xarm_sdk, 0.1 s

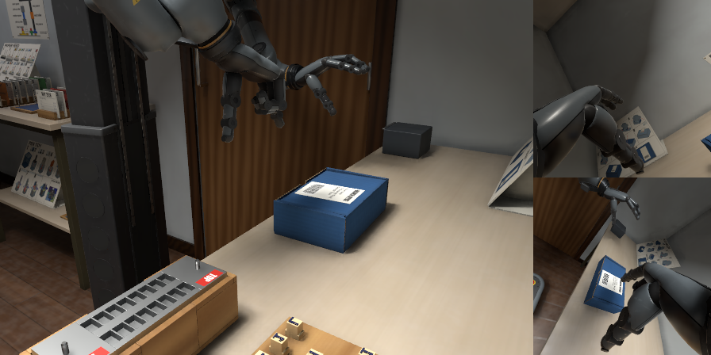R 336 -199 217, 13 -4 -99, 50 87 3, 71, tips 17 -13 122, 29 106 124, 6 44 75, -13 40 66. L 410 189 221, 81 -24 -54, -52 14 -84, 96, tips 17 13 122, 29 -106 123, 6 -107 124, -18 -107 121. Base. Camera 577 -831 376, -32 88 -34, 94 33 -1
right.set_servo_cartesian([336.0, -199.2, 217.0, 178.0, 7.5, 149.9])
right.set_gripper_position(630)
right.move_thumb(16.5, -12.8, 121.9)
right.move_index(29.0, 105.5, 123.6)
right.move_middle(5.6, 44.1, 75.0)
right.move_ring(-13.1, 40.1, 66.2)
left.set_servo_cartesian([409.9, 189.5, 221.3, -122.4, -0.4, -106.0])
left.set_gripper_position(850)
left.move_thumb(17.2, 13.0, 121.9)
left.move_index(29.1, -106.4, 123.1)
left.move_middle(5.6, -107.3, 124.5)
left.move_ring(-18.0, -106.9, 120.9)
base.move(0.0, 0.0, 0.0)

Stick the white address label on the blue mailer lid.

right.set_servo_cartesian([336.6, -199.3, 216.8, 178.0, 7.5, 149.9])
right.set_gripper_position(625)
right.move_thumb(16.7, -13.0, 121.6)
right.move_index(28.6, 105.0, 123.5)
right.move_middle(5.6, 44.2, 74.5)
right.move_ring(-13.2, 40.1, 66.3)
left.set_servo_cartesian([408.2, 189.7, 222.3, -122.4, -0.4, -106.0])
left.move_thumb(16.9, 12.3, 121.9)
left.move_index(29.4, -106.5, 123.1)
left.move_middle(5.6, -106.7, 124.4)
left.move_ring(-18.3, -106.8, 120.7)
